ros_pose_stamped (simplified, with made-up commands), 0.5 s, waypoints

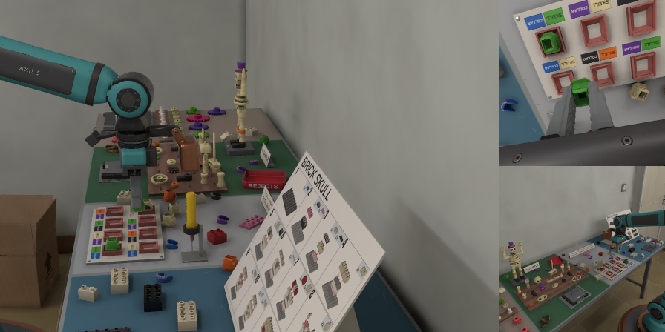R 458 -26 102, 0 -2 -100, -7 100 -2, 16. Base. Camera 591 -1406 641, 7 94 -32, 100 -7 0
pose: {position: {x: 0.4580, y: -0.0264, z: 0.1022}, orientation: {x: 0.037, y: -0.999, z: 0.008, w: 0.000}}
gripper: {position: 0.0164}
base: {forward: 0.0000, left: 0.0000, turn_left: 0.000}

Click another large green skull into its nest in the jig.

pose: {position: {x: 0.4672, y: 0.0755, z: 0.0555}, orientation: {x: 0.041, y: -0.999, z: 0.002, w: 0.000}}
gripper: {position: 0.0004}
base: {forward: 0.0003, left: 0.0002, turn_left: -0.001}
